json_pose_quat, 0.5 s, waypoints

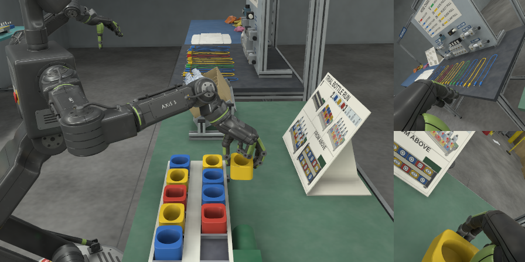R 405 -561 161, 0 0 -100, 83 -56 0, 53, tips 15 12 125, 24 81 125, 6 81 125, -10 42 56, -22 41 51. L 373 413 337, 30 11 -95, -89 -32 -31, 96, tips 15 12 123, 21 -106 124, 4 -106 125, -13 -107 122, -28 -104 102. Base. Camera -144 -1337 654, 43 81 -39, 88 -48 -2
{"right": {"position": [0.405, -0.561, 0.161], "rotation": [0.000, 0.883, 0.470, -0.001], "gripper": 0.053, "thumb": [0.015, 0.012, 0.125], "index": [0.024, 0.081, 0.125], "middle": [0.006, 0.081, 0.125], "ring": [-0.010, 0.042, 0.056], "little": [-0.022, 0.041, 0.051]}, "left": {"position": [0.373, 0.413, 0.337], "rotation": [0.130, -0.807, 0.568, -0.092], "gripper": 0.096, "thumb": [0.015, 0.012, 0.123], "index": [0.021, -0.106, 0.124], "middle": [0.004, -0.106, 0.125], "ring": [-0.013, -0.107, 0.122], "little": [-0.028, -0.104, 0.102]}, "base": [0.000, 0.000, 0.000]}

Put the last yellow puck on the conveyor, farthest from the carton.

{"right": {"position": [0.318, -0.642, 0.195], "rotation": [0.001, 0.876, 0.483, -0.001], "gripper": 0.039, "thumb": [0.016, 0.036, 0.121], "index": [0.023, 0.068, 0.124], "middle": [0.006, 0.068, 0.123], "ring": [-0.010, 0.043, 0.056], "little": [-0.021, 0.042, 0.051]}}
